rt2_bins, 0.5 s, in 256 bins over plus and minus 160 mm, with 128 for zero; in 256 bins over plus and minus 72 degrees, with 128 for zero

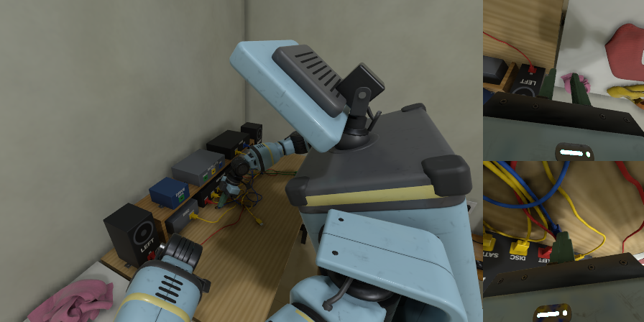R 582 -177 28, 31 40 -87, -80 60 0, 0. L 470 284 140, 50 0 -87, 0 100 0, 28. Base. Camera 111 492 706, 41 -77 -48, -89 -46 -1

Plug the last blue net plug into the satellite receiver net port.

0 130 127 128 128 128 128 199 128 128 128 128 128 128 191 128 128 128
